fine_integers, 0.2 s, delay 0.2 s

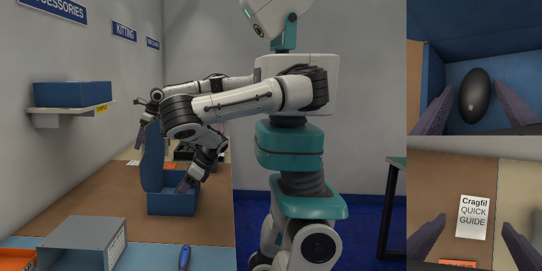R 655 -393 105, 34 -2 -94, -5 -100 1, 98. L 416 58 22, 57 0 -82, -1 -100 0, 72. Base. Camera 244 946 449, 8 -97 -21, -100 -8 1
65453,-39285,10469,30789,-784,5333,9797,41584,5750,2202,29957,-114,9403,7179,0,0,0

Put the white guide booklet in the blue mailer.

66253,-39311,8574,30897,-800,5017,9797,41546,5810,3661,29967,-119,9414,7170,-1,12,4
